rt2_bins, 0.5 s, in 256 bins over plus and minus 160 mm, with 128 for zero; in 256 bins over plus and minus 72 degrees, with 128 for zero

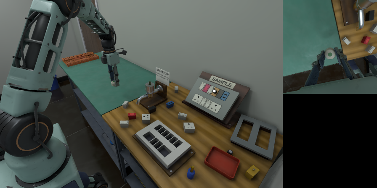R 453 336 137, 0 -1 -100, 1 -100 1, 39. Base. Camera 130 -399 560, 48 68 -55, 80 -60 -4

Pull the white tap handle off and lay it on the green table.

0 123 134 54 128 128 128 254 128 128 128
